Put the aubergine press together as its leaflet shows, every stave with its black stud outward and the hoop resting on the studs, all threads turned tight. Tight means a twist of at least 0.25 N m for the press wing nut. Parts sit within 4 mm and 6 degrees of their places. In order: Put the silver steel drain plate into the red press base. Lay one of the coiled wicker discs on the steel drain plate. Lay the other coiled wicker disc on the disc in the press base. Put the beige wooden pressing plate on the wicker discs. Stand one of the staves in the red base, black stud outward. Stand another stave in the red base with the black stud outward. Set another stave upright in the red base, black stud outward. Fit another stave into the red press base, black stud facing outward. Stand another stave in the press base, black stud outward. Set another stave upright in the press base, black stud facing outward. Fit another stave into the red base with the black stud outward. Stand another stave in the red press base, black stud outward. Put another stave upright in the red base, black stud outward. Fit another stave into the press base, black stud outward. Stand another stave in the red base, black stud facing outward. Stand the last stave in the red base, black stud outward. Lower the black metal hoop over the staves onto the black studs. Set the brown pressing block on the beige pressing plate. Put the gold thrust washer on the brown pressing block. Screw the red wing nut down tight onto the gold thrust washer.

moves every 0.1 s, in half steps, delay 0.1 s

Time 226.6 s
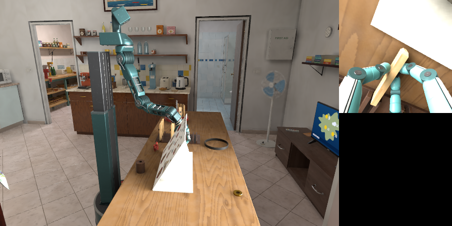C516 R520652581501600502401500512017t500481653i512507654m486508653e451586623

R502478508t500514494i483490490m515491491
R503456518t500526485i469482474m529483476
R501442524t500534477i460477460m538478462
R502436527500498500500i461477461m537479464
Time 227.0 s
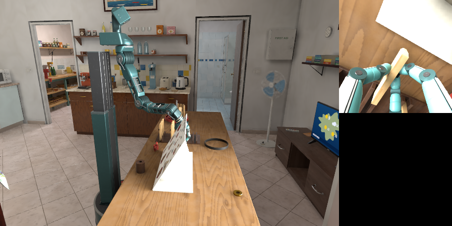C516 R520646583501600502401501512012t500483652i511506653m488507652e450586624

R505432529496494502500t500531479i461478463m536479466
R509430531490488508500
R513420539475470517500
R517414544461452525500
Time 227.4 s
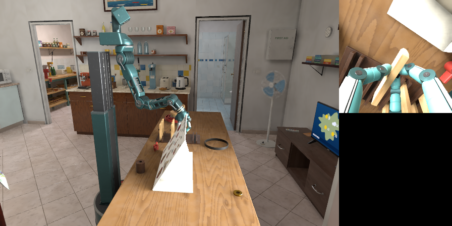C516 R522628591495600492400495501011t500484651i511506652m489507652e452587628

R519424545451440533500
R519436541445434539500
R516450534444432540500
R514456530446432541500
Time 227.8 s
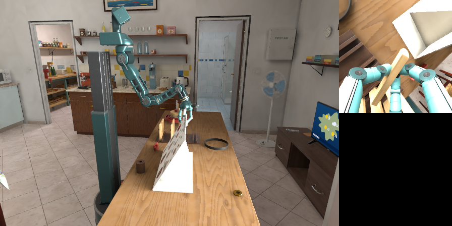C516 R525615597485588455411468468011t500484651i511506652m489507652e459585634

R511464528446434544500
R510468525445434546500
R507472526446436549500
R507474526446436549500
